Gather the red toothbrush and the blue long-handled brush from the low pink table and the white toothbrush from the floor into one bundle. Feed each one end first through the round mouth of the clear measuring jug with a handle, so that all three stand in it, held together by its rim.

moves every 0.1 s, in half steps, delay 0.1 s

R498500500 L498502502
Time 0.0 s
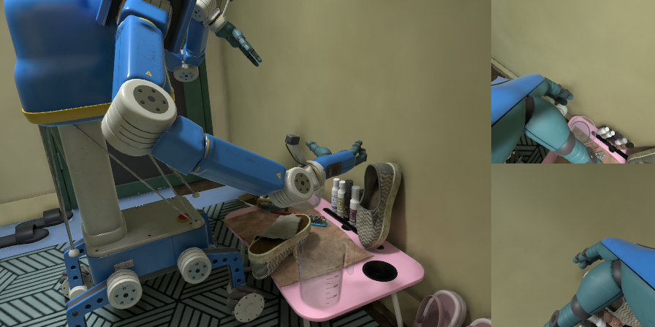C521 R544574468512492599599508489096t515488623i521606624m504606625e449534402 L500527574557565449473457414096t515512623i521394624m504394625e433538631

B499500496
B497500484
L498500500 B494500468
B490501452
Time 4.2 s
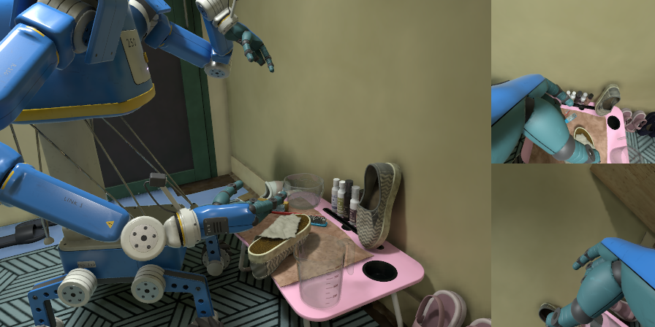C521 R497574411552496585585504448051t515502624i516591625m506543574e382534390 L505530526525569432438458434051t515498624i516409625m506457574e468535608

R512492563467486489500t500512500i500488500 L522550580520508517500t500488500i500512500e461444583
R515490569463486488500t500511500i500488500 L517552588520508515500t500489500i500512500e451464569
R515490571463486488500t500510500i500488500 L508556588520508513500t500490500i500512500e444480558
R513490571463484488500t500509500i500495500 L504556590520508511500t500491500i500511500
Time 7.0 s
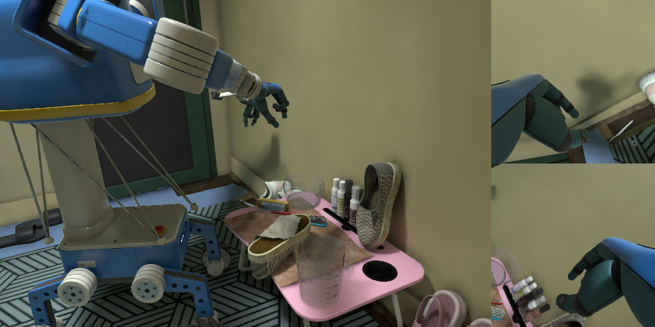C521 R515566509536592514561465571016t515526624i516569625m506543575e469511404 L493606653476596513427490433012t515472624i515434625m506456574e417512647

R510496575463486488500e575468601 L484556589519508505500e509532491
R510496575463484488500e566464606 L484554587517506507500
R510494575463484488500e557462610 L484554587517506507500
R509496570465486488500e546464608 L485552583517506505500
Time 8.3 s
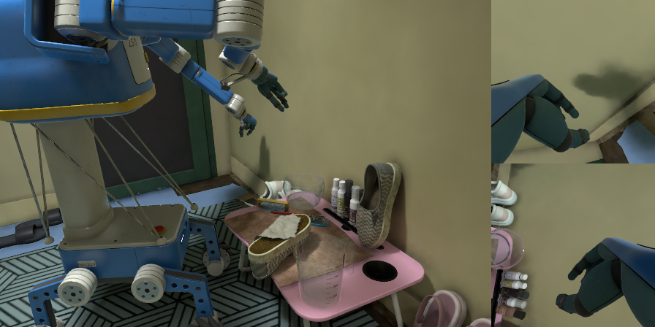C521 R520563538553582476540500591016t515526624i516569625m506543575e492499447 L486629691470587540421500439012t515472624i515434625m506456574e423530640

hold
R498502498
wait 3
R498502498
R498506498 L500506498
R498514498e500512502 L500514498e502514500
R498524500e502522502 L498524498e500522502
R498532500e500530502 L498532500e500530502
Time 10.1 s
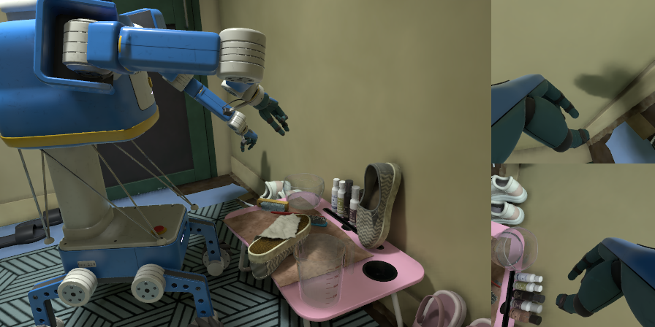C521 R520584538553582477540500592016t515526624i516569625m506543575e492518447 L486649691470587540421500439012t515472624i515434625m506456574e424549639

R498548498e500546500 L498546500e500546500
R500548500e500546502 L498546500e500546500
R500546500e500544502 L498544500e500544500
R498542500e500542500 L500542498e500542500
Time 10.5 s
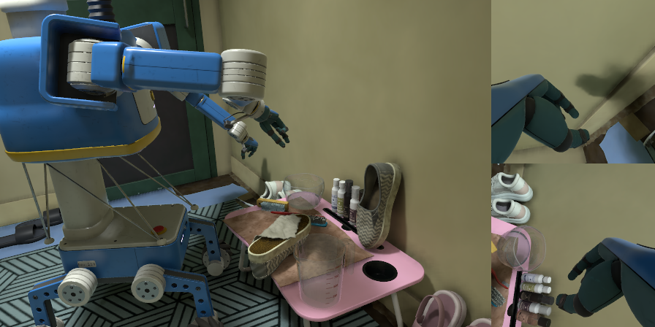C521 R520592538553582477540500591016t515526624i516569625m506543575e492528447 L486658691470587540421500439012t515472624i515434625m506456574e424559639

R498542500e500542500 L500542500e500544500
R498548498e500546500 L500548500e500548498
R500548498e500544500 L498546500e500546500
R498546498e500542500 L500544498e500544500
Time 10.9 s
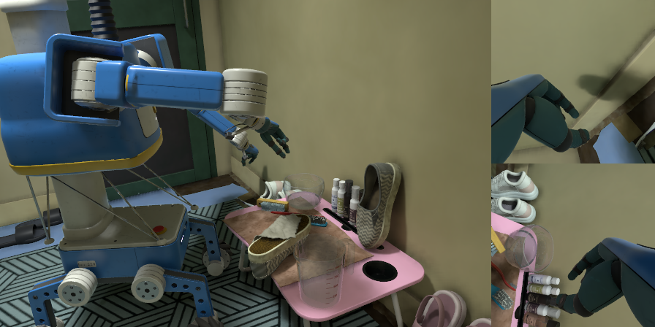C521 R520602538553582477540500592016t515526624i516569625m506543575e492537447 L486668691470587540421500439012t515472624i515434625m506456574e423568639

R498544500e500544502 L500542500e500544500
R498544500e500544502 L500544500e500544500
R500548500e500546502 L500546500e500546500
R500548500e500546500 L500548500e500546500
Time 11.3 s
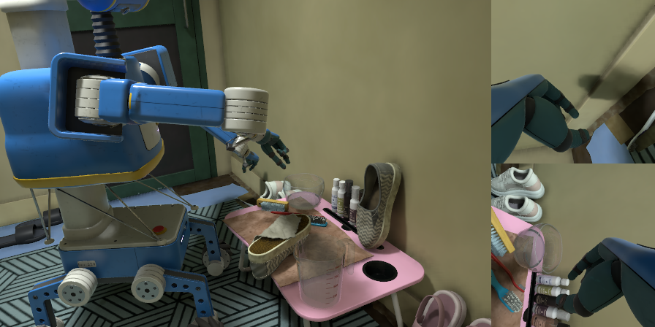C521 R520611538553582477540500592016t515526624i516569625m506543575e492546447 L486677691470587540421500439012t515472624i515434625m506456574e423577639

R498548500e500546500 L500548500e500546500
R498548500e500546500 L498548500e500548500
R498546498e500544500 L498544498e498544500
R500546498e500544500 L498544500e500544500
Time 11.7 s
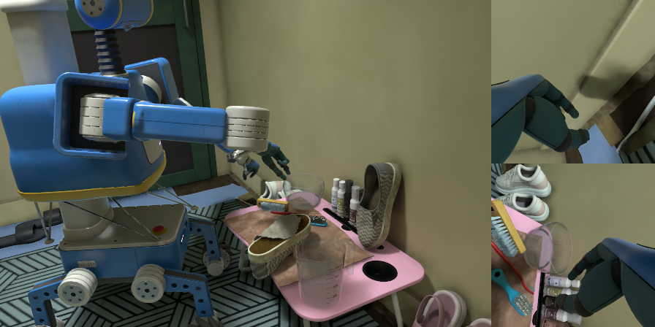C521 R520620538553582477540500592016t515526624i516569625m506543575e492556447 L486686691470587540421500439012t515472624i515434625m506456574e424587639

R500544498e500542500 L500542500e500544500
R500546500e500544500 L500546500e500546500
R498544500e500544500 L500544498e500544500
R498548500e500544502 L500546500e502546500
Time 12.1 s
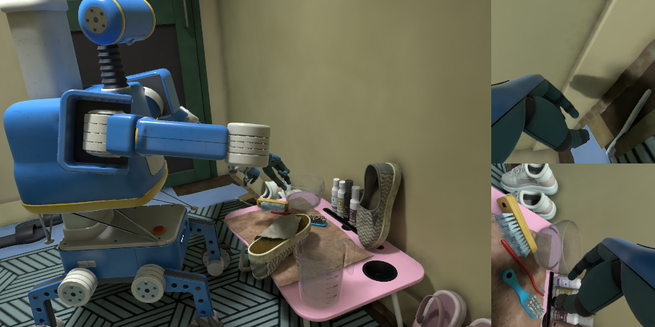C521 R520630538553582477540500592016t515526624i516569625m506543575e492565447 L486696691470587540421500439012t515472624i515434625m506456574e423596639

R498548500e500544500 L500546500e500546500
R500548500e500546500 L500548500e500548500
R500544500e500546500 L500544500e500544502
R500540498e500540500 L500538500e497538504
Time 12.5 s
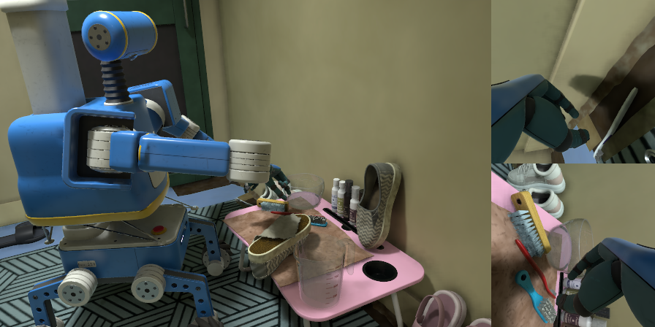C521 R520640538553582477540500592016t515526624i516569625m506543575e492574447 L486706691470587540421500439012t515472624i515434625m506456574e423606639

R498530498e500532498 L500528500e497532506
R498522500 L498522498e497524504
R500514500 L500514500e500514500
hold
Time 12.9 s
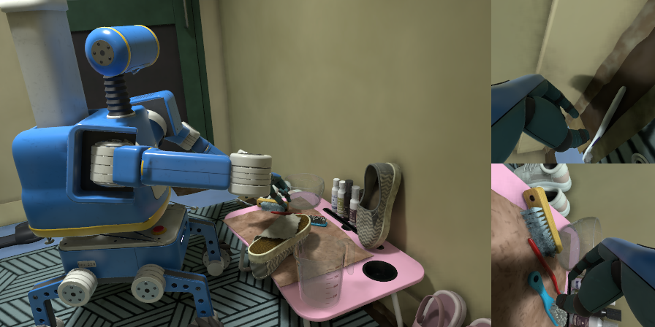C521 R520646538553582477540500592016t515526624i516569625m506543575e492582447 L486711691470587540421500439012t515472624i515434625m506456574e423612640

hold
hold
hold
R503514496500498500500
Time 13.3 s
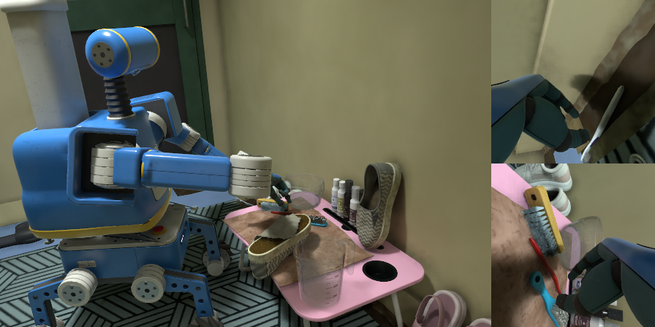C521 R520647538553582477540500591016t515526624i516569625m506543575e492582447 L486713691470587540421500439012t515472624i515434625m506456574e423613640

R509528493
R516544490500498500500
R518552491
R511548492502498500500
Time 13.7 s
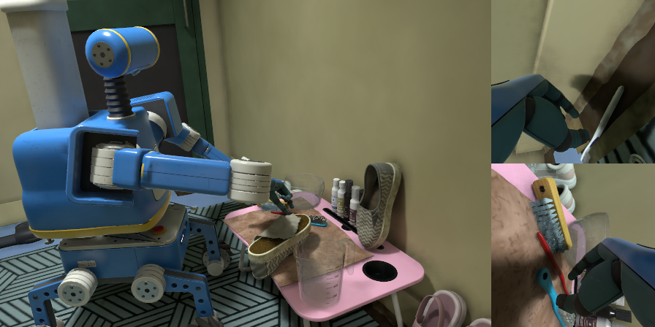C521 R522653537553582477539500592016t515526624i516569625m506543575e491585446 L486713691470587540421500439012t515472624i515434625m506456574e423613640

R505538495
R500526498
R500518500
R500510500
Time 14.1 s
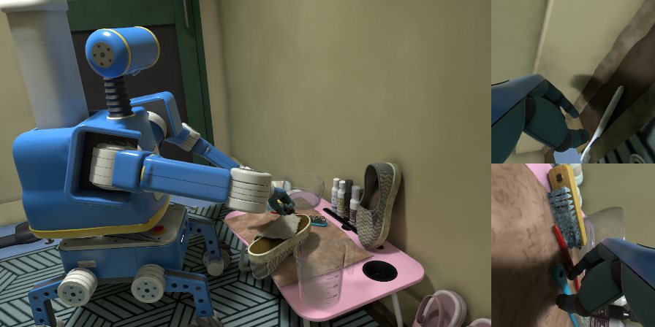C521 R523660536553582478539500592016t515526624i516569625m506543575e490590446 L486713691470587540421500439012t515472624i515434625m506456574e423613640

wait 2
Rt500505499i500496499m500500499
Rt501510498i501491498m500500497
R500502500t501515497i501486497
Rt501512497i501489497m500500497
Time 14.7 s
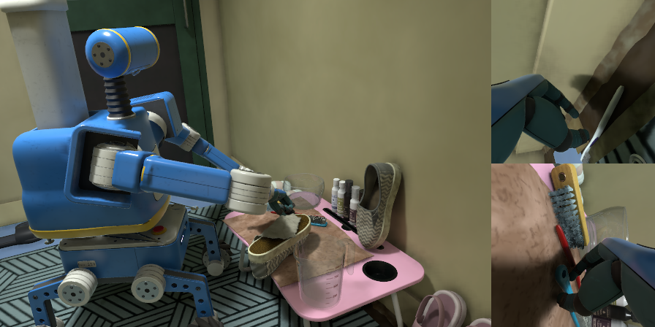C521 R523660536553582478539500592012t515528624i516566624m506543574e490591446 L486713691470587540421500439012t515472624i515434625m506456574e423613640

Rt501510497i501490497m500500497
Rt501510497m500500497
Rt501510497i502490497m500500497
Rt501511497m500500497
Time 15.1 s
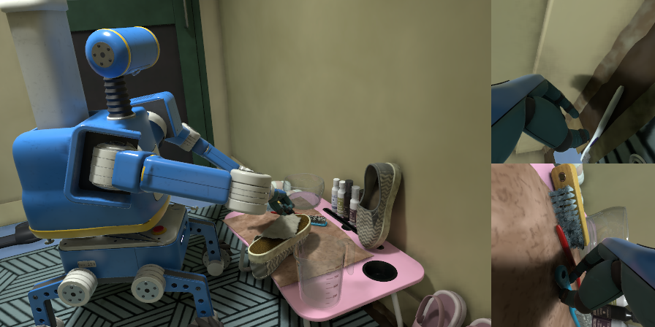C521 R523661536553582478539500592004t516534623i516561624m506544569e490591446 L486713691470587540421500439012t515472624i515434625m506456574e423613640

Ri502489497m500500497
R498496500e503486505
R498486500m500500497e504482503
R494464501
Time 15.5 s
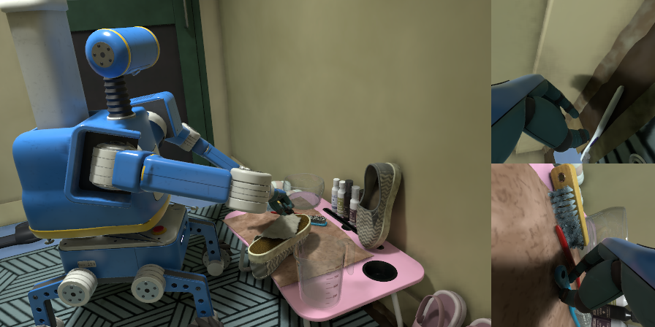C521 R523660536553582478539500592004t516534623i516561624m507544566e490590446 L486713691470587540421500439012t515472624i515434625m506456574e423613640

R489448502
R487440504t501511497m500501499
R489452504
R493470503
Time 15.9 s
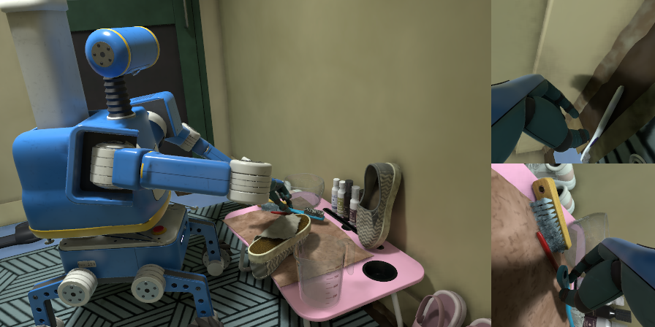C521 R522651537553582478539500592004t516534623i516561624m507544564e491585445 L486713691470587540421500439012t515472624i515434625m506456574e423613640

hold
hold
hold
R503488494499500504500
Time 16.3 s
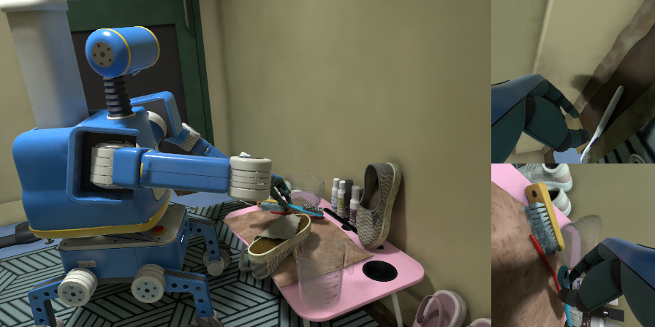C521 R521647537553582478539500592004t516534623i516561624m507545563e492583445 L486713691470587540421500439012t515472624i515434625m506456574e423613640

R508472485500502510500
R517444470503506519500e497444467 Le498500500
R521422457506508527500e491428452 Le498502500
R523406443509508534500e483422441
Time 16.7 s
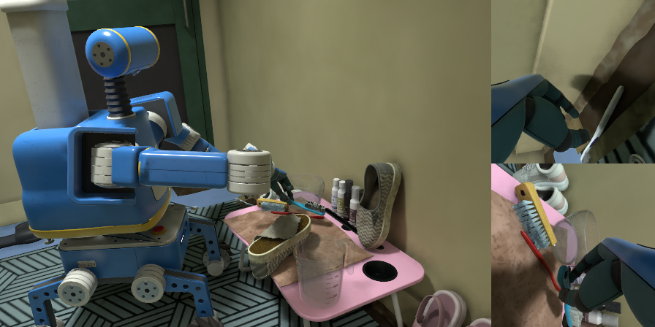C521 R523642534546586478540502592004t516534623i516561624m507545563e491577442 L486713691470587540421500439012t515472624i515434625m506456574e423613640

R523404433510508536500
R520408422514508537500
R515412415516506537500
R511422407519506535500
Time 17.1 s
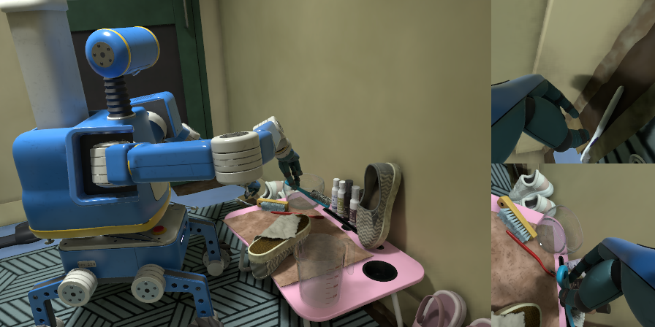C521 R527621519520597484545506589004t516534623i516561624m507545563e487563428 L486713691470587540421500439012t515472624i515434625m506456574e423613640

R510428400521506536500
R507436394521504534500
R503442391521502532500
R499446391522502530500
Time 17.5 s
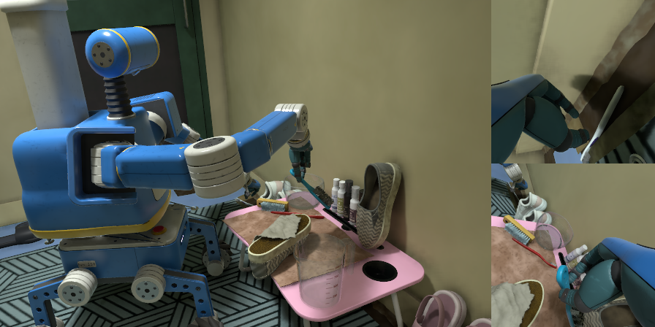C521 R528606500497600497546504589004t516534623i516561624m507545563e477561411 L486713691470587540421500439012t515472624i515434625m506456574e423613640

R497446388524502528500e450502446
R496450386524502528500
R496454386524502528500
R494466384524500528500
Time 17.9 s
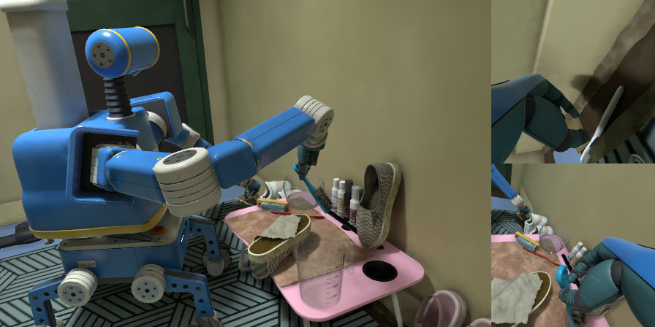C521 R527595478478597514547498588004t516534623i516561624m507545563e466562399 L486713691470587540421500439012t515472624i515434625m506456574e423614640

R490478381526500528500
R490494385524500528500e471516477
R490506395522500526500e482512485
R492510420515500519500e487516490
